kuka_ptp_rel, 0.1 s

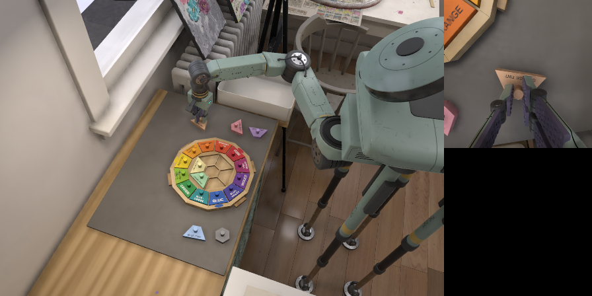R joints 72 98 -85 97 -81 94 -42, 708 -200 45, 0 0 -100, 93 -38 0, 13. Torso joints 590. Base. Camera 492 725 1172, 8 -57 -82, -99 -16 2

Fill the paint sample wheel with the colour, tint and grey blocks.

PTP_REL {A1 -0.08, A2 0.80, A3 0.67, A4 -0.18, A5 0.87, A6 0.59, A7 1.08}
GRIP(0.4)
